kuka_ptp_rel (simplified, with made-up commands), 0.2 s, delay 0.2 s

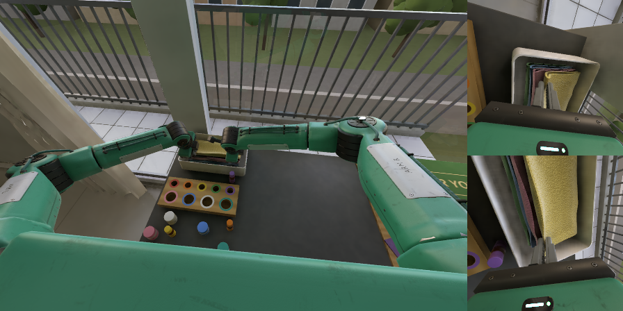R joints 77 8 -106 83 56 -69 -1, 623 48 79, 35 -2 -94, 94 -5 35, 4. L joints 55 46 -76 98 49 -68 -38, 632 245 75, 34 -3 -94, 94 -5 34, 6. Torso joints 640. Base. Head 5 52. Camera 131 8 722, 61 5 -79, 9 -100 0

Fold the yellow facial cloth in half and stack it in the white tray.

R: PTP_REL {A1 -0.27, A2 -0.08, A3 -0.35, A4 0.55, A5 -0.92, A6 -0.23, A7 0.93}
R: GRIP(2.0)
L: PTP_REL {A1 -0.54, A2 0.40, A3 -0.11, A4 0.79, A5 -1.07, A6 0.35, A7 0.90}
L: GRIP(7.4)
